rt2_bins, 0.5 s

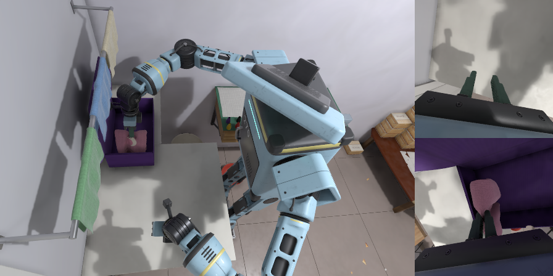R 556 -158 197, 5 19 -98, 1 -98 -19, 6. L 430 257 160, 25 -25 -93, -97 0 -26, 34. Base. Camera 419 498 1139, -18 -54 -82, -98 12 13

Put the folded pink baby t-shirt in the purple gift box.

0 131 129 108 137 138 126 242 128 128 128 128 128 128 176 128 128 128
